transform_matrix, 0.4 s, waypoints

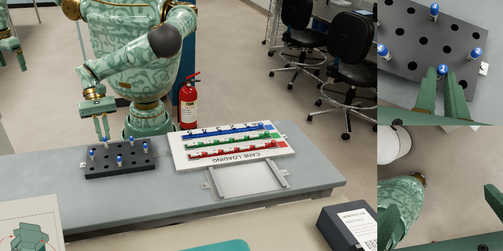R 320 -431 966, 0 0 -100, 0 -100 0, 110. L 514 163 905, 47 46 -75, 70 -72 0, 11. Base. Camera 1077 692 1457, -75 -32 -57, -39 92 0
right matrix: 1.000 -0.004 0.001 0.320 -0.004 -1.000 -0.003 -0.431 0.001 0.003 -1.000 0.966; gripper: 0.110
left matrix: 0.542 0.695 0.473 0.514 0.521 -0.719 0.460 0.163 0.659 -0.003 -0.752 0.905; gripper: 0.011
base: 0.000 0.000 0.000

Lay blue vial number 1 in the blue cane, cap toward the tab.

right matrix: 1.000 -0.004 0.002 0.320 -0.004 -1.000 -0.004 -0.430 0.002 0.004 -1.000 0.966
left matrix: 0.477 0.781 0.404 0.507 0.687 -0.617 0.382 0.181 0.548 0.095 -0.831 0.955; gripper: 0.000
